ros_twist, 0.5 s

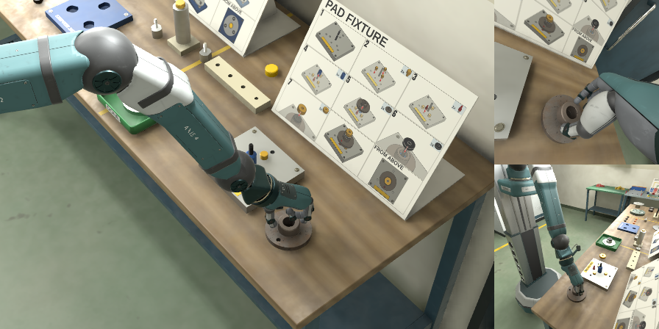R 680 -179 40, 2 6 -100, 92 -38 -1, 31, tips 15 14 124, 15 77 125, 6 44 74. Camera 112 -961 1320, 34 56 -75, 85 -52 -1

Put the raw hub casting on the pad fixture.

twist: {linear: {x: 0.000, y: 0.000, z: -0.012}, angular: {x: 0.01, y: -0.02, z: -0.02}}
gripper: {position: 0.008}
thumb: {thumb_x: 0.005, thumb_y: 0.062, thumb_z: -0.017}
index: {index_x: 0.008, index_y: -0.063, index_z: -0.020}
middle: {middle_x: 0.000, middle_y: 0.000, middle_z: -0.005}
